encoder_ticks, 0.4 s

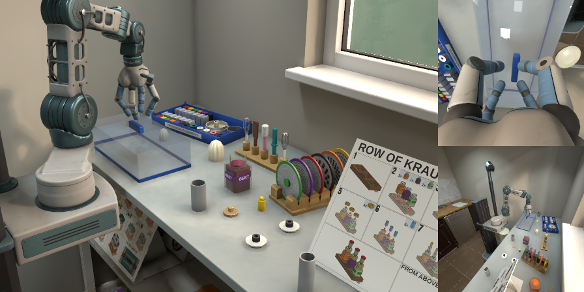R joints -60 31 1 117 1 61 -110, 425 294 162, 4 1 -100, -74 67 -2, 44, tips 0 -31 158, 32 0 158, 0 32 158, -31 0 158. Torso joints 587. Base. Camera -302 -1128 701, 55 74 -39, 80 -60 -1
1365,2406,2054,3374,2058,2737,794,44,0,-31,158,32,0,158,0,32,158,-31,0,158,587,0,0,2048

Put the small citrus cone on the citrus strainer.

1355,2404,2077,3364,2050,2753,853,45,0,-31,158,32,0,158,0,32,158,-31,0,158,587,0,0,2048
